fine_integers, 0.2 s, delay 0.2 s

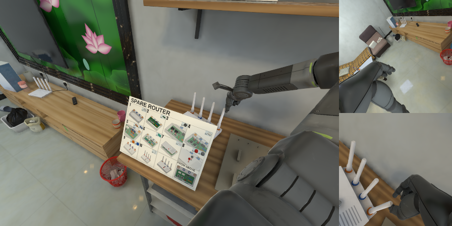R 308 -658 177, 1 -1 -100, 51 -86 2, 7, tips 15 31 124, 16 63 126, 6 44 74, -10 40 66, -22 39 60. L 295 417 426, 0 0 -100, -98 -17 0, 96, tips 15 12 123, 21 -106 124, 4 -106 125, -13 -107 122, -28 -104 102. Base. Head -39 40. Camera 64 -55 639, 58 -48 -66, -63 -77 1
30835,-65812,17727,30166,8258,128,750,1474,3084,12415,1554,6291,12566,649,4378,7408,-983,4031,6643,-2169,3890,5959,29501,41680,42584,-24056,20184,-47,9600,1508,1200,12309,2108,-10567,12423,400,-10620,12530,-1252,-10690,12154,-2812,-10438,10221,0,0,0,-6864,7004

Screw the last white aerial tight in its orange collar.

30967,-65730,17724,30170,8259,146,756,1930,3029,12439,1540,6297,12563,646,4380,7420,-994,3959,6589,-2151,3889,5965,29545,41731,42552,-24064,20190,-53,9600,1508,1200,12309,2108,-10566,12423,400,-10620,12530,-1252,-10690,12154,-2812,-10438,10221,-10,-6,2,-6858,7002
